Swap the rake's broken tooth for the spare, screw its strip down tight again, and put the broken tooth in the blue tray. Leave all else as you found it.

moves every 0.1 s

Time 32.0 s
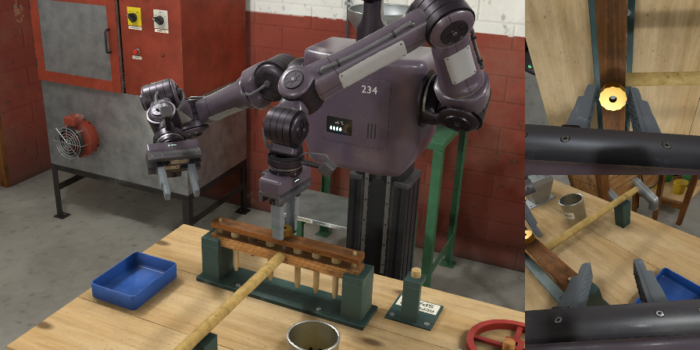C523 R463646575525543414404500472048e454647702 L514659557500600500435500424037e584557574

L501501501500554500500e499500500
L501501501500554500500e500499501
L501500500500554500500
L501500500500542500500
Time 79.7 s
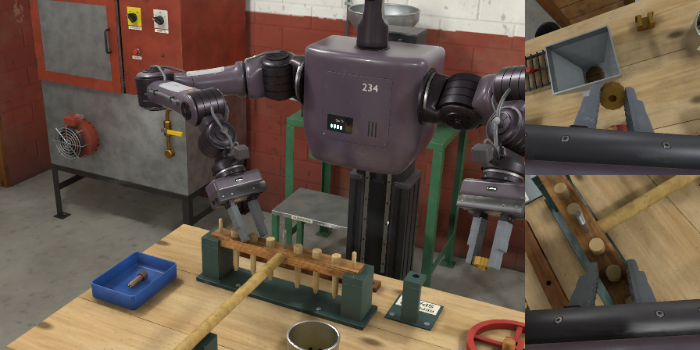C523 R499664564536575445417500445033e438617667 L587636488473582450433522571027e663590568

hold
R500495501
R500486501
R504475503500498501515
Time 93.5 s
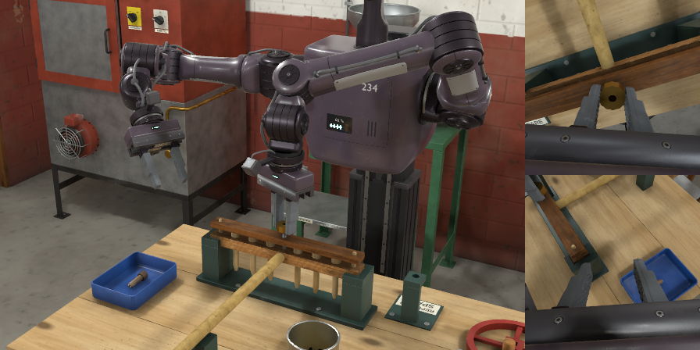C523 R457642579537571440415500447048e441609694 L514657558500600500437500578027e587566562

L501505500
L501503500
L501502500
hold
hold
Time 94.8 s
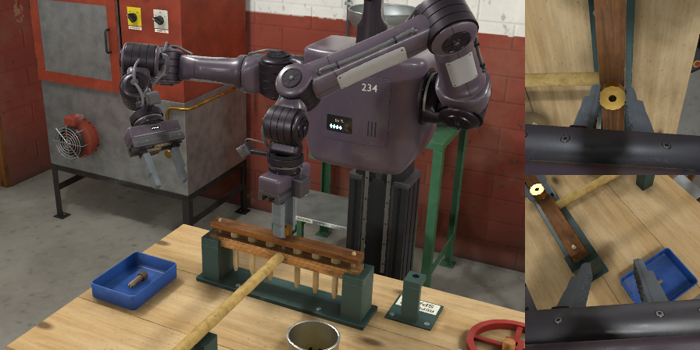C523 R457642579537571440415500447048e441609694 L513658557500600500557500582027e585558571

L501501501500554500500e497494509
L501501501500555500500e498498503
L501501501500554500500e499499501
L502501501500554500500e499500501
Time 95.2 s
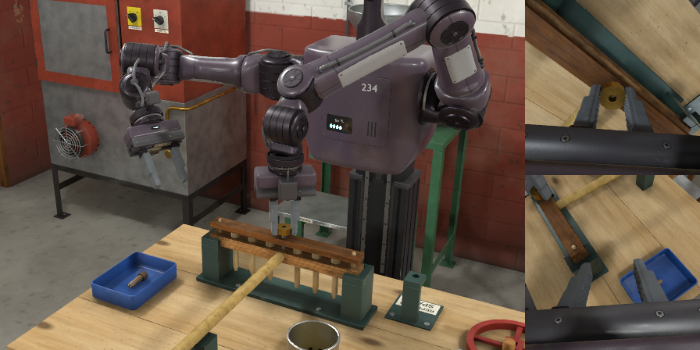C523 R457642579537571440415500447048e441609694 L513658557500600500599500512027e584556573

L502501501500554500500e499501500
L502501501500555500500e499501499
L502502501500555500500e498500500
L502502501500554500500e498500501
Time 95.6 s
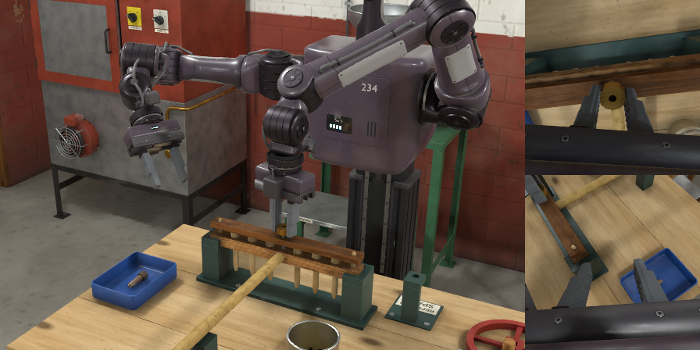C523 R457642579537571440415500447048e441609694 L513658557500600500568500427027e584556573

L502501501500554500500e499501500
L502501501500554500500e499501499
L502501500500554500500e498500501
L502501500500554500500e498500501
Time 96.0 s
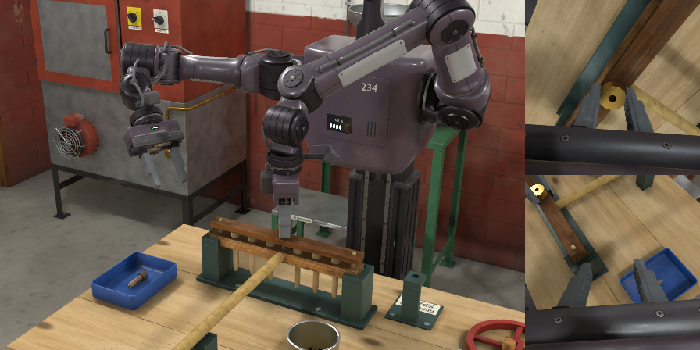C523 R457642579537571440415500447048e441609694 L513658557500600500503500400027e584556574

L502501500500554500500e499501500
L502501500500555500500e499501500
L502501500500555500500e498500501
L502501500500554500500e498500501
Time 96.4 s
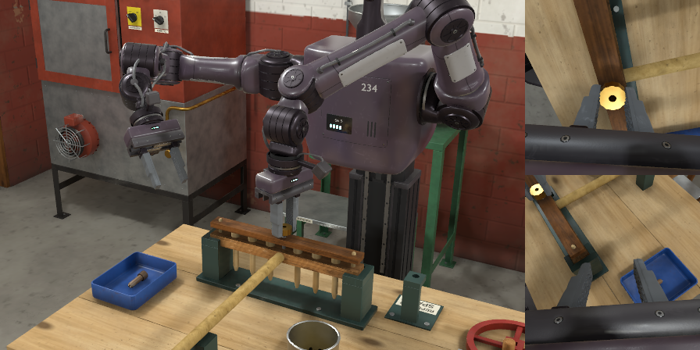C523 R457642580537571440415500447048e441609694 L513658558500600500421500439027e584556574

L501501500500554500500e498501500
L501501500500551500500
L501501500500532500500
hold
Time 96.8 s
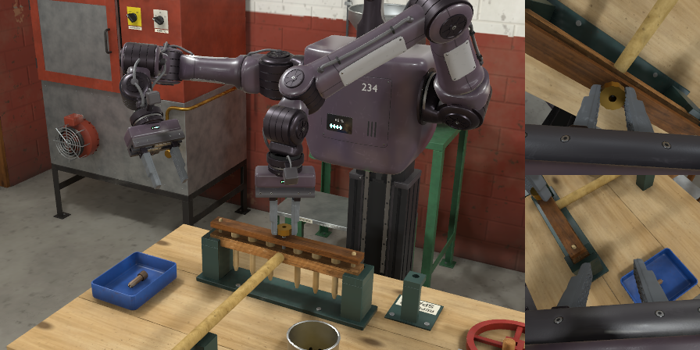C523 R457642580537571440415500447048e441609694 L513658558500600500400500503027e583555576

hold
hold
L501502500500500500510
hold
hold
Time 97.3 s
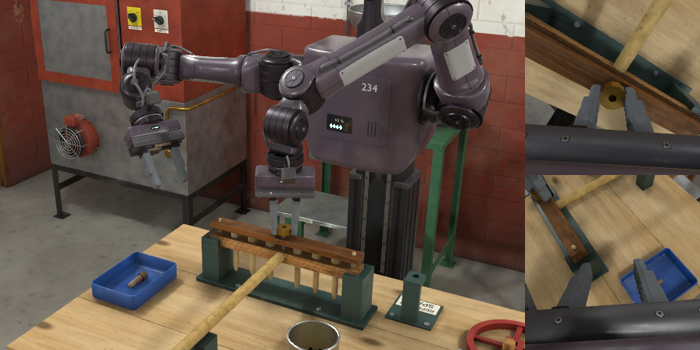C523 R457642580537571440415500447048e441609694 L513658558500600500400500504027e583555576

hold
hold
hold
L502500501500488500500
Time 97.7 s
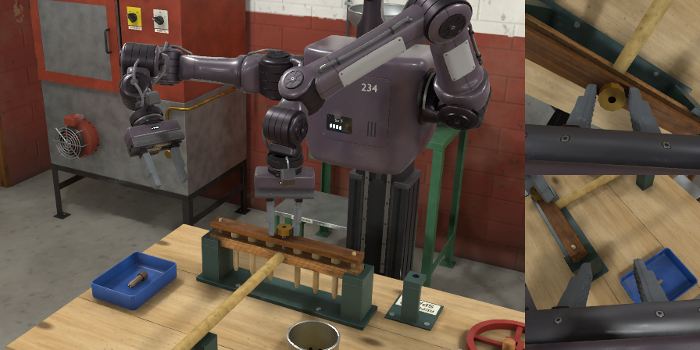C523 R457642579537571440415500447048e441609694 L513658557500600500400500502037e583555576

L502500501500465500500
L501500500500450500500
L501501500500447500500
L502501501499446500500
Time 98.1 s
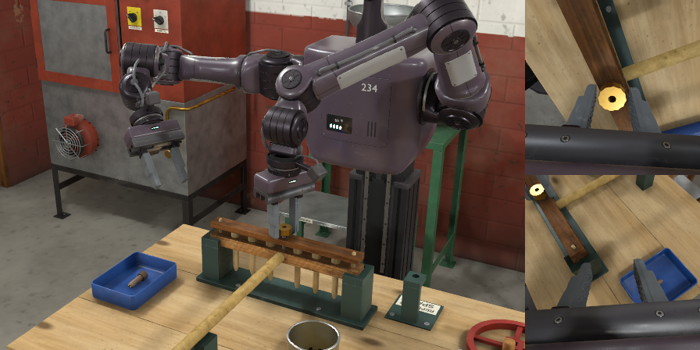C523 R457642579537571440415500447048e441609694 L513658557500600501418501442037e585559570

L502500500499445500500
L501500500500446500500
L501501500500446500500
L501501501500446500500
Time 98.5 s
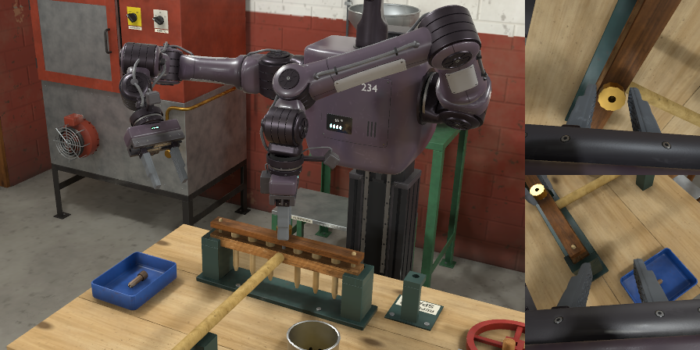C523 R457642579537571440415500447048e441609694 L513658557500600500489500401037e586564564

L501501501500446500500
L502501501499446500500
L501501501499446500500e500510493
L501500500500445500500e500503498
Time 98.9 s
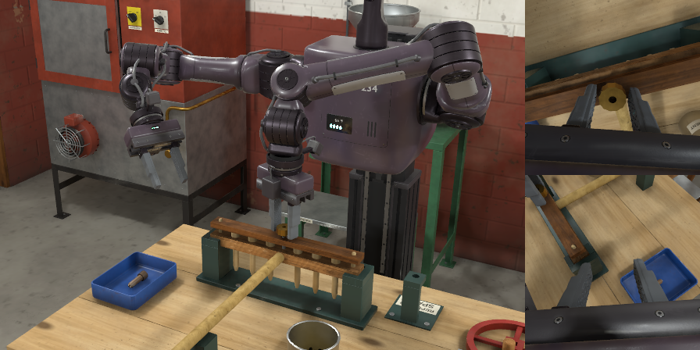C523 R457642579537571440415500447048e441609694 L513658557500600500574500432037e586570560

L501500500500445500500e500502499
L501500501500446500500e500500500
L501501501500446500500e500499500
L501501500499446500500e500500500
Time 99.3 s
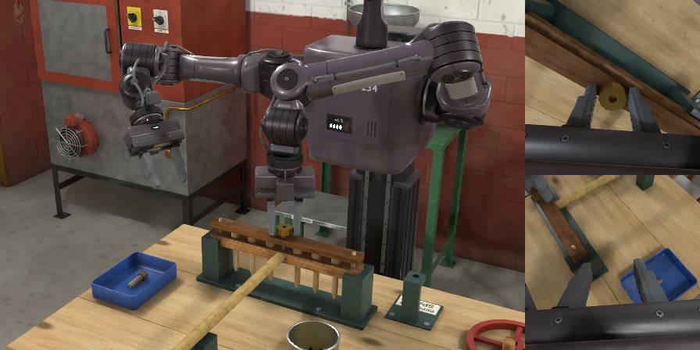C523 R457642579537571440415500447048e441609694 L513658557500600500600500509037e586570560

L501501500499446500500e500499501
L502500501500446500500e500500500
L501500501500446500500e500499501
L501501500500445500500e500502499
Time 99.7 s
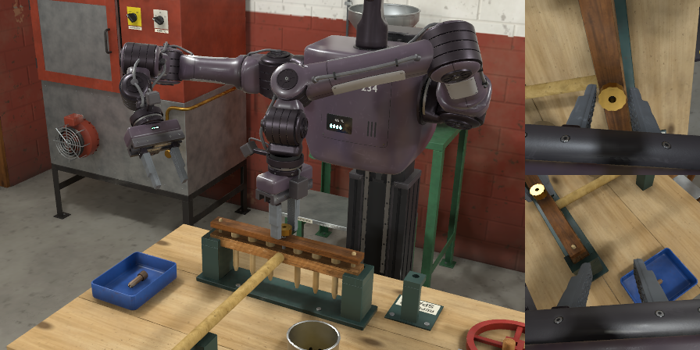C523 R457642579537571440415500447048e441609694 L513658557501600500560500580037e586570560

L501501500500445500500e500501499
L501501501500446500500e500500500
L502500501500446500500e500500500
L502500501500446500500e500499501
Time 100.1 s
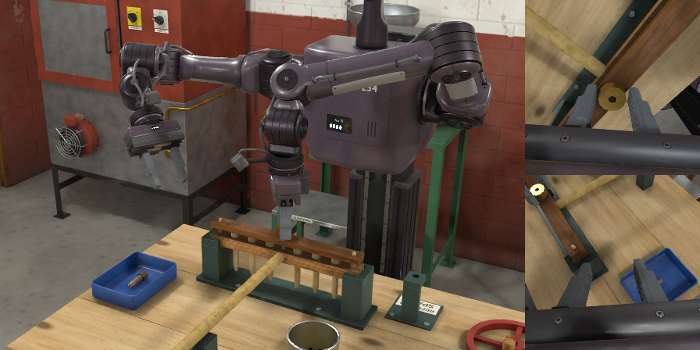C523 R457642579537571440415500447048e441609694 L513658557500600500481500598037e586570560

L501500500500445500500e500501499
L501501500500458500500
L501501500500480500500
hold
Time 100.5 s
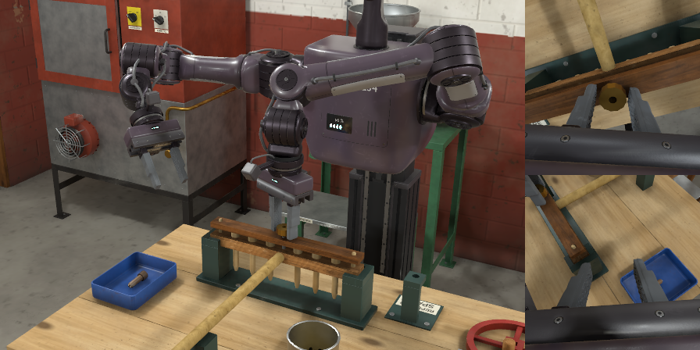C523 R457642579537571440415500447048e441609694 L513658557501600500437500577037e586571559

hold
L502500501500501500463
hold
hold
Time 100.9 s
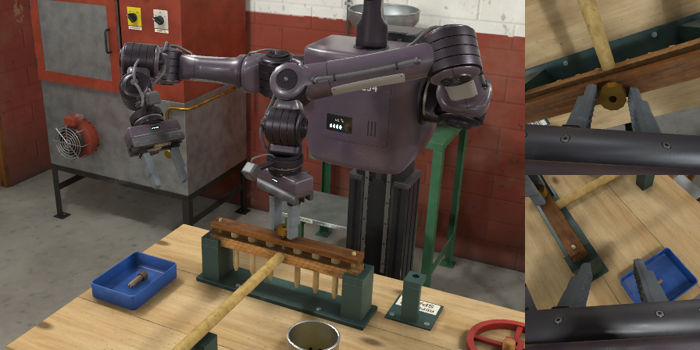C523 R457642579537571440415500447048e441609694 L514658557501600500437500578037e586571559

L501501501
hold
hold
L501501501500512501500
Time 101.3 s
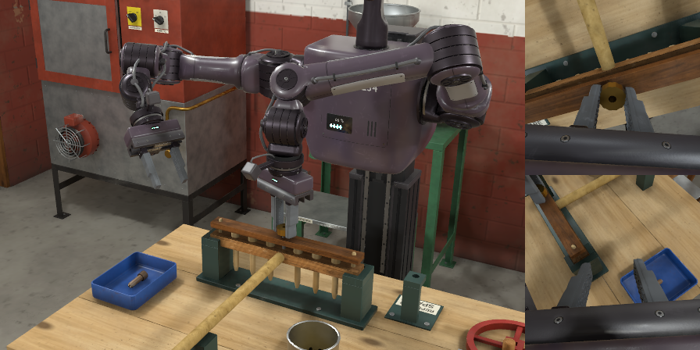C523 R457642579537571440415500447048e441609694 L514658557501600500437500578027e586571559

L501501501500534501500e500492506
L501501501500550500500
L501501501500554500500
L501501501500554501500e499487510
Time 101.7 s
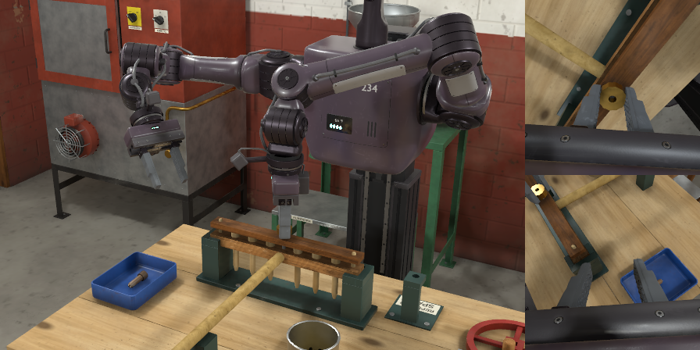C523 R457642579537571440415500447048e441609694 L513658557501600500508500600027e586567562

L501501500500554501500
L501501500500555500500
L501501500500555500500e498488512
L501501501500554500500
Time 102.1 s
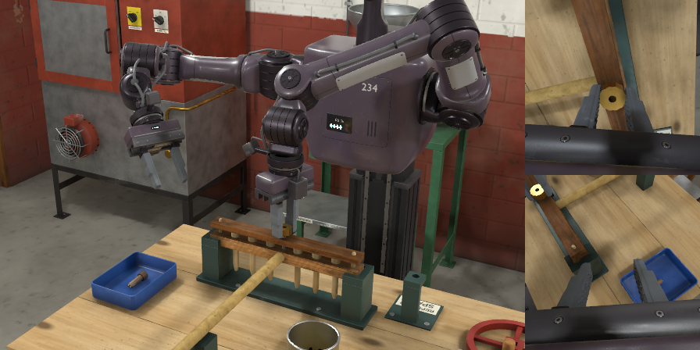C523 R457642579537571440415500447048e441609694 L513658557500600500580500560027e585561567

L501501501500554500500
L501501501501554500500e497489515
L501501501500554500500
L501501501500555500500e498495506
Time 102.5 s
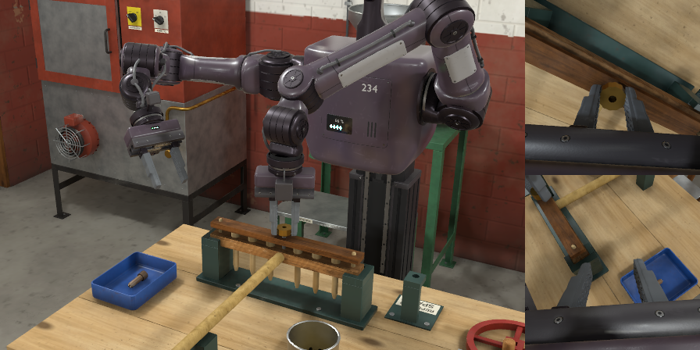C523 R457642579537571440415500447048e441610694 L513658558500600500598500481027e584556574

L501501501500555500500e499500499
L501501500500554500500e499501499
L501501500500554500500e500503498
L501501500500554500500e499502498
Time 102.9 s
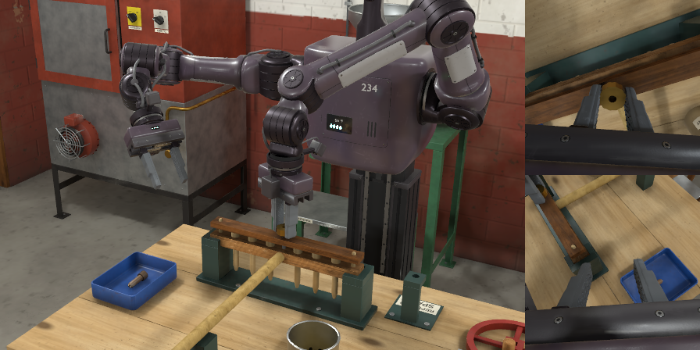C523 R457642580537571440415500447048e441609694 L513658558500600500552500415027e584556573

L501501500500554500500e499500500
L501501500500555500500e498500501
L501501500500554500500e499501500
L501501500500554500500e499501500
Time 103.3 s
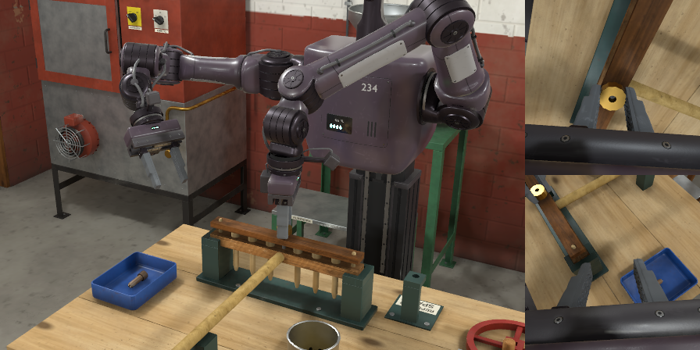C523 R457642580537571440415500447048e441609694 L513658558500600500482500402027e584556573

L501501500500555500500e498500501
L501501500500554500500e498500501
L501501500500554500500e499501500
L501501500500555500500e499500500
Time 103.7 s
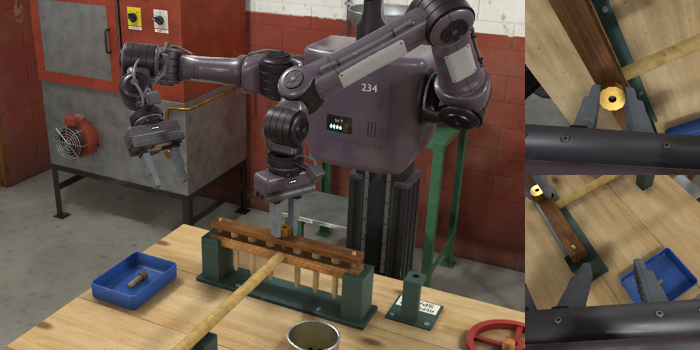C523 R457642580537571440415500447048e441609694 L513658558500600500410500457027e584556574

L501501500500555500500e498499502
L501501500500542500500
L501501500500519500500
L501501500500505500500
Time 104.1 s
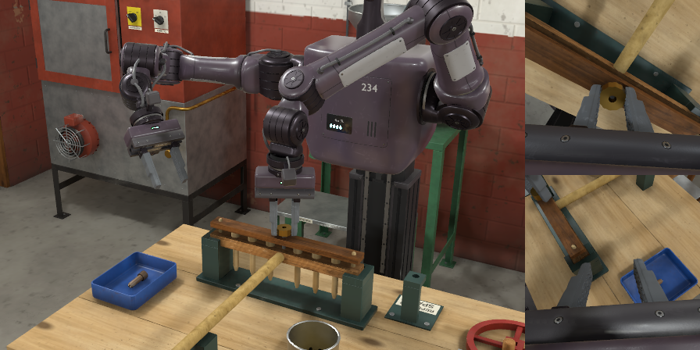C523 R457642580537571440415500447048e441609694 L513658558500600500400500504027e583555575

hold
hold
L501501500500500500510
hold
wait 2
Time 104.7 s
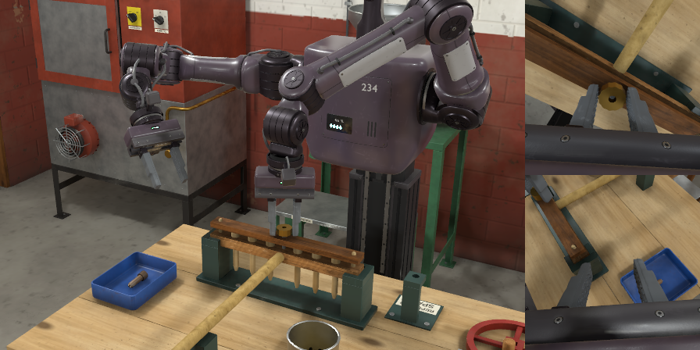C523 R457642579537571440415500447048e441609694 L513658557500600500400500505037e583555575

hold
hold
L502500501500487500500
L502500501500465500500
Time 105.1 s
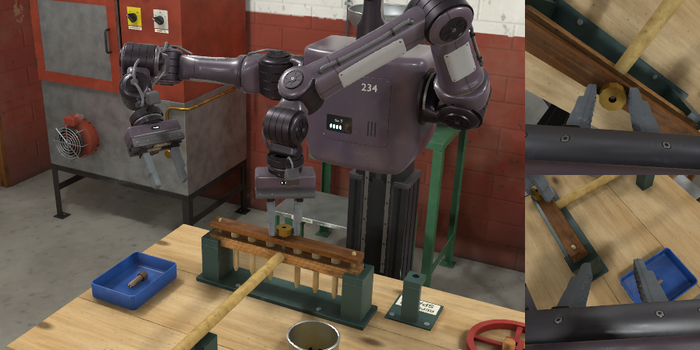C523 R457642580537571440415500447048e441609694 L513658558500600500401500489037e584556575

L501501500500450500500
L501501500499446500500
L502501501500446500500
L501500501500446500500
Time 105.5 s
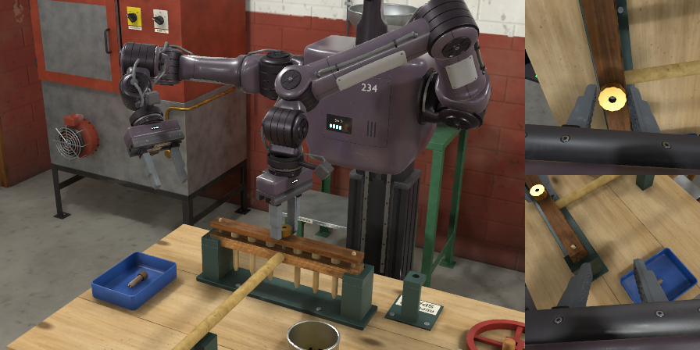C523 R457642579537571440415500447048e441609694 L513659557500600500441501419037e585561568

L501501500500446500500
L501501500500446500500
L501501501499446500500
L502500501499446500500
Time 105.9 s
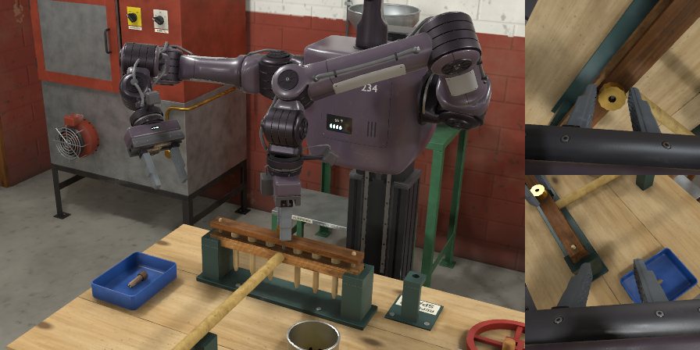C523 R457642579537571440415500447048e441609694 L513659558500600500520500402037e586567562

L502500501500446500500e501510492
L501501500500446500500
L501501500500446500500e499504497
L501501500500446500500e500499501
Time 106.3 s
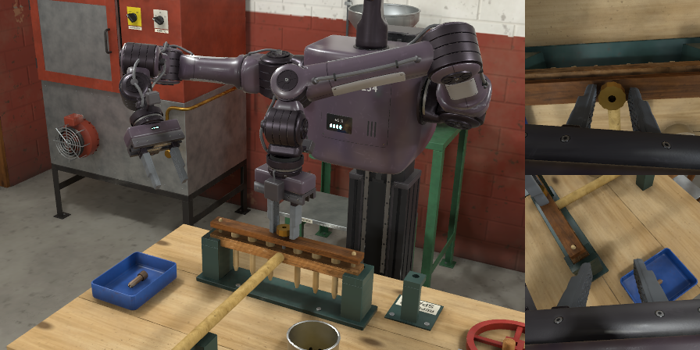C523 R457642579537571440415500447048e441609694 L513659557500600500580500440037e586570560

L501500501499446500500e500500501
L501500501499446500500e500502499
L501500501500446500500e500501499
L501501500500445500500e500498501
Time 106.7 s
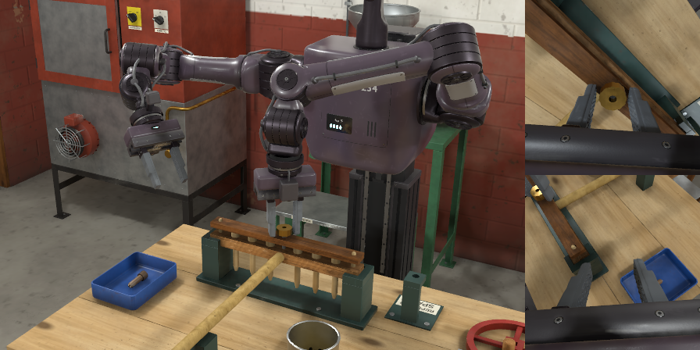C523 R457642579537571440415500447048e441609694 L513658557500600500598500519037e586570559

L502501500500445500500e500500500
L502500501500446500500e500500500
L501501501500446500500e500499501
L501501501500445500500e499500501
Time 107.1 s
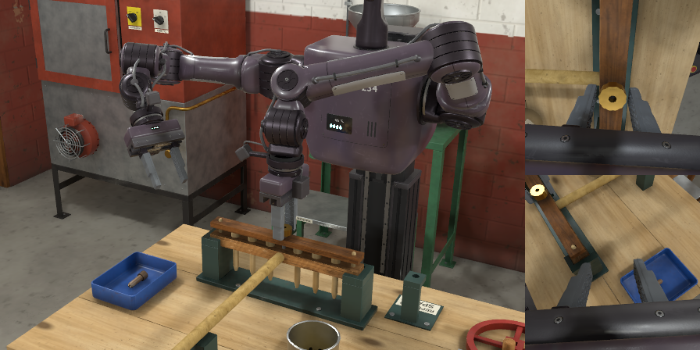C523 R457642579537571440415500447048e441609694 L514659557500600500551500586037e586570560

L501500500500446500500e500501499
L501500500500446500500e500502499
L501501500499445500500e500500500
L501501501499445500500e500501499
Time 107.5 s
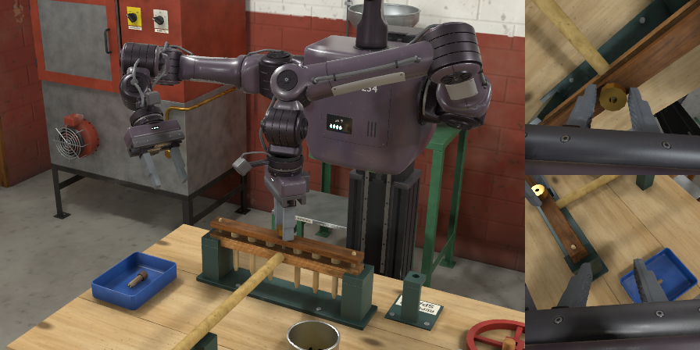C523 R457642579537571440415500447048e441609694 L513659557500600500470500596037e586570560

L501500501500458500500
L502501500500481500500
L502501500500496500500
hold
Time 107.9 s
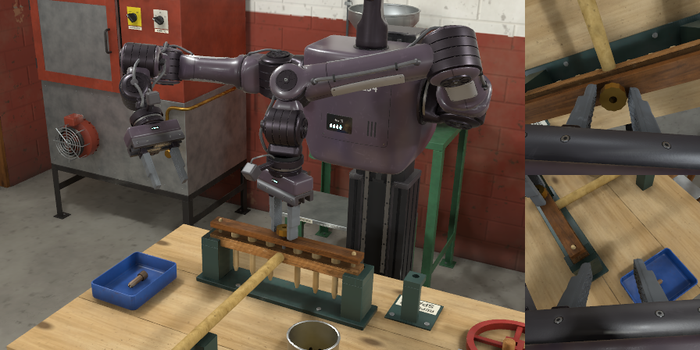C523 R457642579537571440415500447048e441609694 L514659557501600500437501578037e586572559

L501500501500500501463
hold
L501501500500500500500
hold
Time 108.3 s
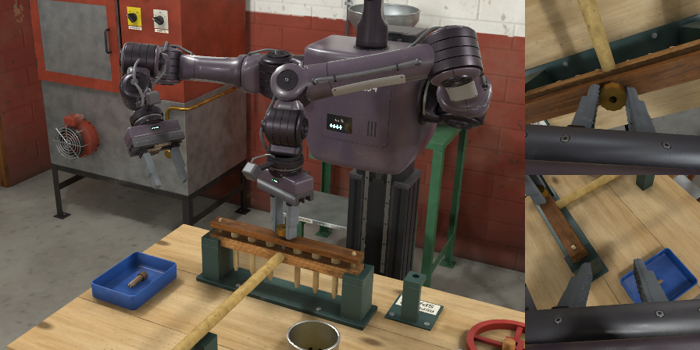C523 R457642579537571440415500447048e441609694 L513659557500600500437500578030e586572559

hold
hold
L501501501500513500500
L501501501500535500500e499492506
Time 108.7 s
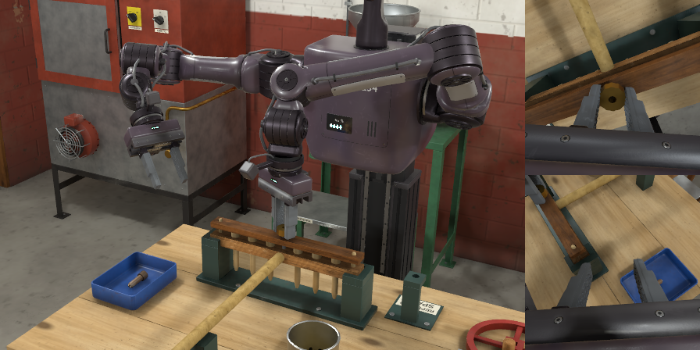C523 R457642579537571440415500447048e441609694 L513659557500600500443500582027e586571559

L501501501500549500500
L501501501500553500500e499487510
L502501501500555500500
L502501501500555500500
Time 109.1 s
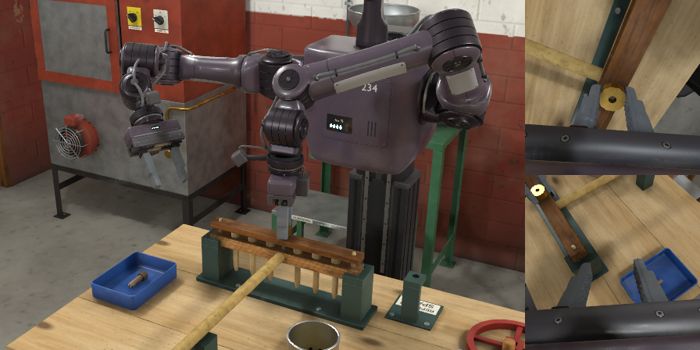C523 R457642579537571440415500447048e441609694 L513659557500600500529500596027e586566563

L501501501500554500500e497487512
L501501500500554500500
L501501500500555500500
L501501500500554500500e497488514
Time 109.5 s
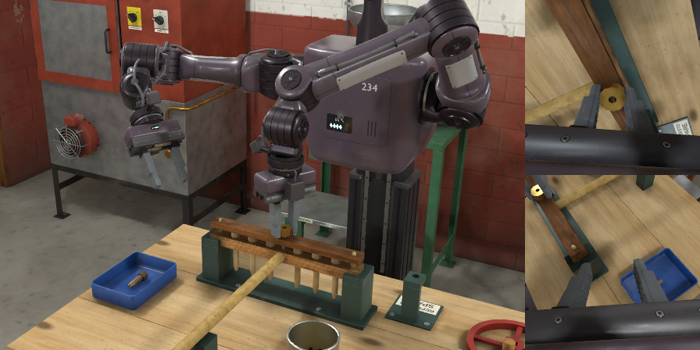C523 R457642579537571440415500447048e441609694 L513659558500600500591500542027e585560568

L501501500500554500500
L501501500500554500500
L501501500500554500500e497496507
L501501500500554500500e499500502
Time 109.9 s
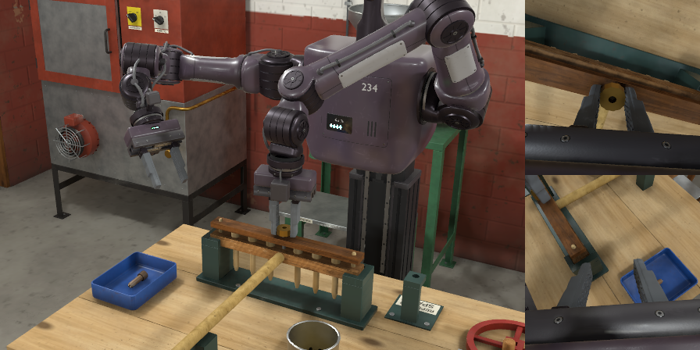C523 R457642580537571440415500447048e441609694 L514659558500600500596500471027e584556573

L501501500500554500500e499501499
L501501500500554500500e499501500
L501501500500555500500e498500501
L501501500500555500500e498500501
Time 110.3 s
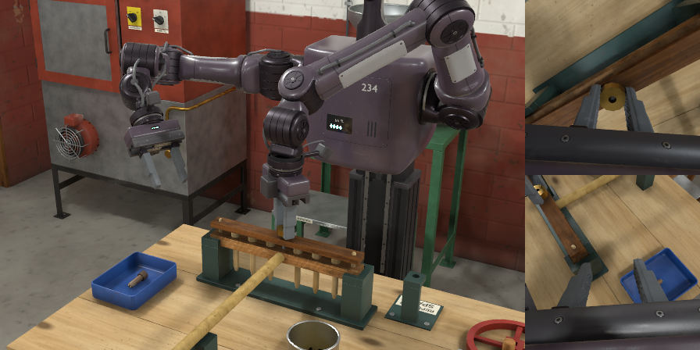C523 R457642579537571440415500447048e441609694 L514659557500600500543500410027e584556574

L501501500500554500500e499501500
L501501500500554500500e499501500
L501501501500555500500e499501499
L501501501500555500500e499501499
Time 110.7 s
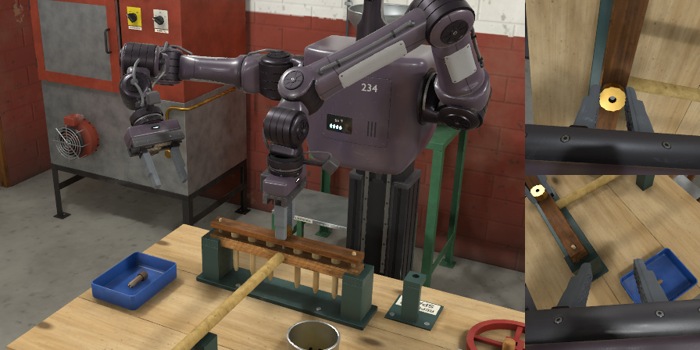C523 R457642579537571440415500447048e441609694 L514659557500600500452500412027e584556573

L501501501500554500500e499501500
L501501501500554500500e499501499
L501501501500554500500
L501501501500555500500
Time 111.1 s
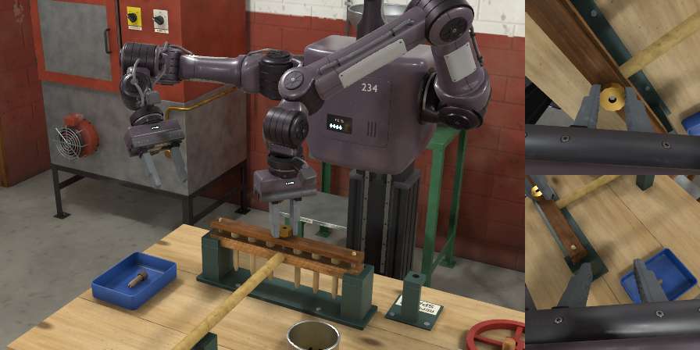C523 R457642579537571440415500447048e441609694 L514659557500600500403500476027e584556574

L501501501500542500500
L501501501500520500500
hold
hold
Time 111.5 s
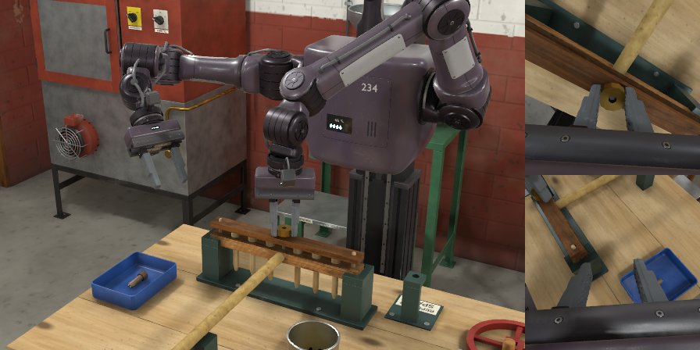C523 R457642579537571440415500447048e441609694 L513659557500600500400500505027e582554578

L501501501500499500510
hold
L501501501500500500500
hold
